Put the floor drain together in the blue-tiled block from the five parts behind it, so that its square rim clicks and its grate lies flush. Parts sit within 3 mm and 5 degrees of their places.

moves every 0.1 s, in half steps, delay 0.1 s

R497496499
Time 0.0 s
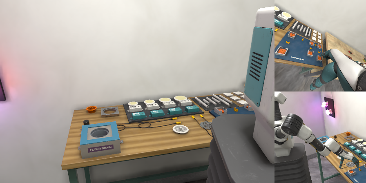C520 R674577463500600500515500599096t515488623i521606624m504606625r487607622l472604602e695476382

B500500502
B501500506
B503501512
B505502518
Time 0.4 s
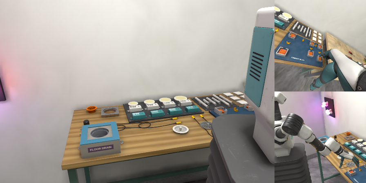C520 R673577464500600500514500599096t515488623i521606624m504606625r487607622l472604602e694476383

B506502524
B507502530
B508502536
B510503541
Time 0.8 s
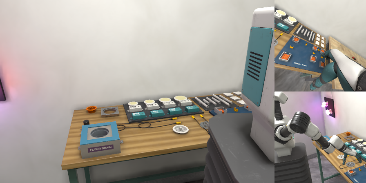C520 R664577473500600500506500600096t515488623i521606624m504606625r487607622l472604602e692475393

B511504547
B512504552
B513504557
B515505561
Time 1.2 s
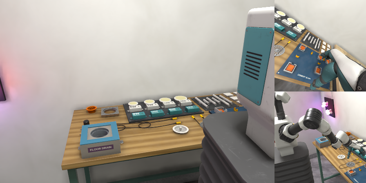C520 R646577488500600500492500600096t515488623i521606624m504606625r487607622l472604602e685475412

B516506566
B516506570
B517506573
B518506576
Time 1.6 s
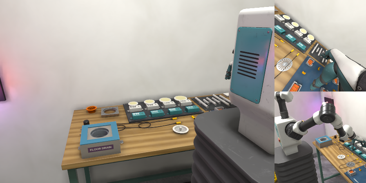C520 R616577505500600500473500596096t515488623i521606624m504606625r487607622l472604602e670475437

B519507580
B519507581
B520507584
B520507586
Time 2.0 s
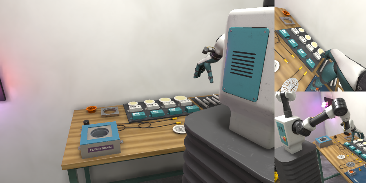C520 R578577517500600500451500587096t515488623i521606624m504606625r487607622l472604602e647475462

B520508587
B520508588
B520508588
B520507588
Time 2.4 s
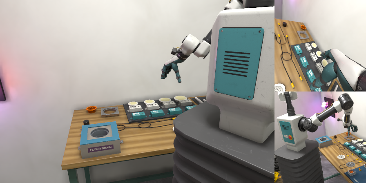C520 R534577519500600500430500572096t515488623i521606624m504606625r487607622l472604602e615475484

B520507587
B520507586
B520508585
B520507583
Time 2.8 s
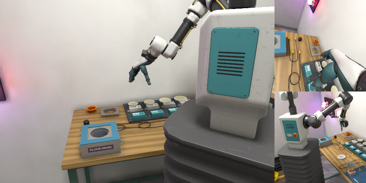C520 R492577510500600500414500552096t515488623i521606624m504606625r487607622l472604602e579475497

B519507582
B518507580
B518507577
B517506574
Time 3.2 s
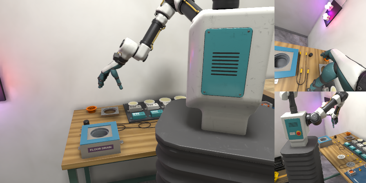C520 R455577492500600500405500530096t515488623i521606624m504606625r487607622l472604602e543475500

B516505569
B515505566
B515505561
B513505556
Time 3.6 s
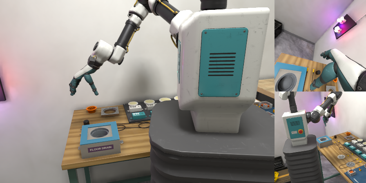C520 R429577471500600500401500510096t515488623i521606624m504606625r487607622l472604602e512475496

B512504551
B511504547
B510503542
B508503536
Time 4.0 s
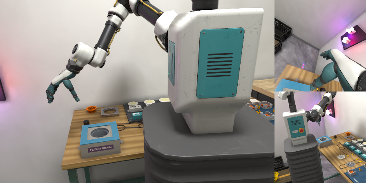C520 R412577451500600500400500495096t515488623i521606624m504606625r487607622l472604602e490476488

B507502529
B506502524
B504501518
B503501512
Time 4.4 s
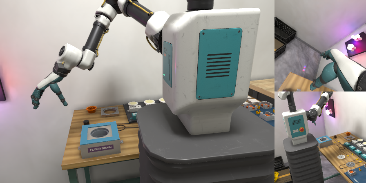C520 R404577440500600500401500487096t515488623i521606624m504606625r487607622l472604602e477476482

B501500506
hold
hold
hold
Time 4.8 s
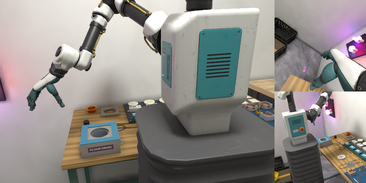C520 R403577438500600500401500485096t515488623i521606624m504606625r487607622l472604602e474476481

hold
hold
hold
Ri499500500m500490500r500497501
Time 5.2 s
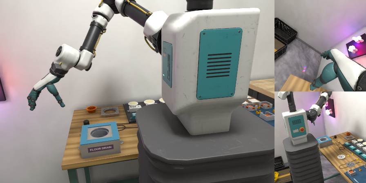C520 R403577438500600500401500485096t515488623i521606624m504606625r487607622l472604602e474476481

Ri497500500m500466493r500476499l501488505
Ri495500500m501445471r501442481l504457504
Ri495500500m502451457r502440455l507437481
Rm502473461r503461449l506450456
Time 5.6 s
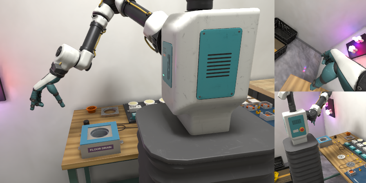C520 R403577438500600500401500485079t515488623i517605624m505560608r487563614l474575609e474476481

Rm501492479r502488467l503477458
Rm501498493r501499489
Rm500499495r500500498l500501492
Rr500501495l500501496
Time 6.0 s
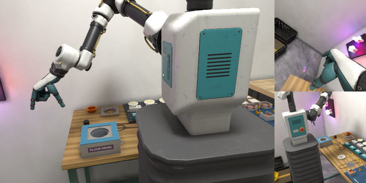C520 R403577438500600500401500485072t515488623i515605624m506544578r490539571l479538564e474476481

Rl500501497
hold
hold
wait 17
R500494500
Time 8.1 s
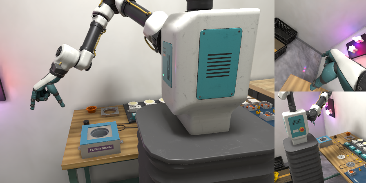C520 R403577438500600500401500485072t515488623i515605624m506543575r490540566l478539560e474476481

R497492504499502503500
R491486509498502505500
R486480516497502508500
R480474522497504511500
